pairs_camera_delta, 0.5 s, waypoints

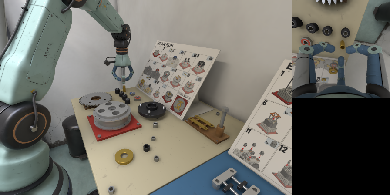R -125 -87 850, -1 91 42, -18 -41 89, 29, tips 0 -26 133, 18 10 132, -18 10 132. Base. Camera 345, 1 -91 -42

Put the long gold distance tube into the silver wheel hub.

position x=-3 y=-1 z=+6 rotation rx=+0.3 ry=-0.1 rz=+0.1 grip=-1 thumb thumb_x=+0 thumb_y=+3 thumb_z=-1 index index_x=+1 index_y=+1 index_z=+1 middle middle_x=-1 middle_y=+1 middle_z=+1 | base forward=+0 left=+0 turn_left=+0.0
